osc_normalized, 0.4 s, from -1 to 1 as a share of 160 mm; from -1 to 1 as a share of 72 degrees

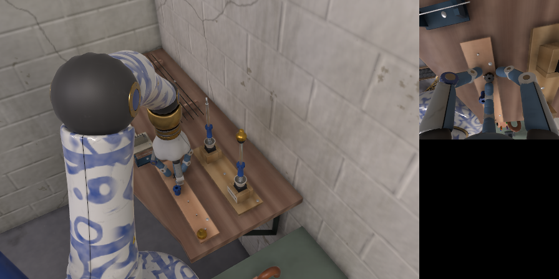R 339 261 23, 0 0 -100, 65 -76 0, 30, tips 0 -23 147, 20 12 147, -20 11 147. Camera 87 -256 699, 41 58 -70, 78 -62 -5

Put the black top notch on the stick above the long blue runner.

[0.000, 0.000, 0.000, 0.000, 0.000, 0.000, 0.77, 0.000, 0.042, -0.001, -0.040, -0.025, 0.000, 0.033, -0.020, 0.000]
